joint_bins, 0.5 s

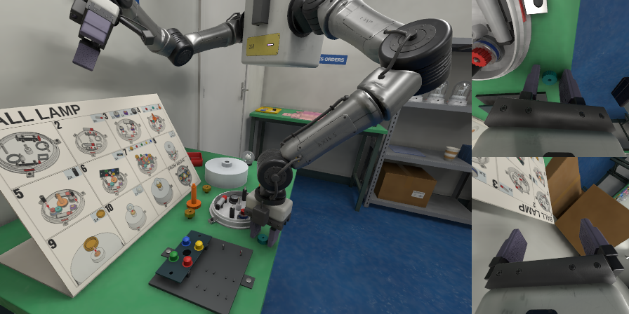R joints 67 -12 -49 55 49 -69 41, 661 185 403, 35 55 -76, -24 83 50, 94. L joints 36 65 -85 90 62 -47 60, 353 453 17, 0 0 -100, -42 91 0, 36. Torso joints 561. Base. Camera 655 778 380, -49 -79 -36, -86 51 7

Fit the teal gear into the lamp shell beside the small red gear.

128 128 128 128 128 128 128 255 128 128 128 128 128 128 128 52 128 128 128 128
